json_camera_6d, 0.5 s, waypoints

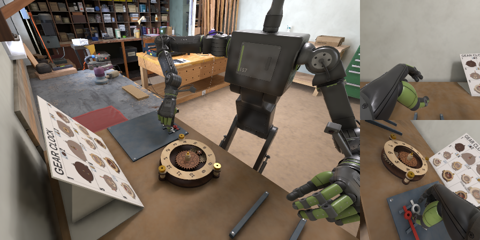R -46 32 821, -1 84 54, -25 52 -82, 20, tips 15 22 124, 15 71 125, 6 44 74, -10 40 66, -21 39 60. L 248 173 353, -82 52 25, 34 8 94, 50, tips 15 -15 124, 23 -79 126, 6 -79 125, -10 -41 66, -21 -39 59. Base. Camera 1362, 2 -84 -54
{"right": {"position": [-0.046, 0.032, 0.821], "rotation": [0.968, 0.144, -0.207, -0.252, 0.522, -0.815], "gripper": 0.020, "thumb": [0.015, 0.022, 0.124], "index": [0.015, 0.071, 0.125], "middle": [0.006, 0.044, 0.074], "ring": [-0.010, 0.040, 0.066], "little": [-0.021, 0.039, 0.060]}, "left": {"position": [0.248, 0.173, 0.353], "rotation": [-0.463, -0.853, 0.242, 0.336, 0.083, 0.938], "gripper": 0.050, "thumb": [0.015, -0.015, 0.124], "index": [0.023, -0.079, 0.126], "middle": [0.006, -0.079, 0.125], "ring": [-0.010, -0.041, 0.066], "little": [-0.021, -0.039, 0.059]}, "base": [0.000, 0.000, 0.000]}

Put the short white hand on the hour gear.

{"right": {"position": [-0.046, 0.042, 0.827], "rotation": [0.969, 0.140, -0.202, -0.246, 0.523, -0.816], "gripper": 0.015, "thumb": [0.015, 0.027, 0.124], "index": [0.015, 0.067, 0.126], "middle": [0.006, 0.044, 0.075], "ring": [-0.010, 0.040, 0.065], "little": [-0.021, 0.039, 0.059]}, "left": {"position": [0.248, 0.173, 0.353], "rotation": [-0.463, -0.852, 0.242, 0.336, 0.084, 0.938], "gripper": 0.050, "thumb": [0.015, -0.015, 0.124], "index": [0.023, -0.079, 0.125], "middle": [0.006, -0.079, 0.125], "ring": [-0.010, -0.041, 0.066], "little": [-0.021, -0.039, 0.060]}, "base": [0.000, 0.000, 0.000]}
